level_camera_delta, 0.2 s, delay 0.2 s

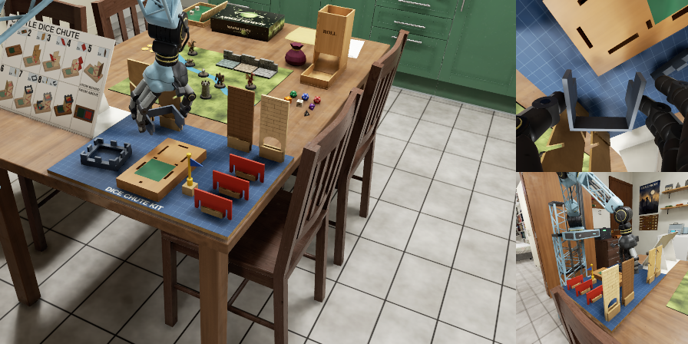R -230 732 1331, -11 98 14, -88 -2 -48, 88, tips 0 -56 176, 30 75 178, 0 56 181, -30 75 178. Base. Camera 855, 3 57 82, 100 -5 0

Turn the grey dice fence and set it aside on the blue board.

R461521505500450502485t500516499i500500500m500478499r500500500 B500500500
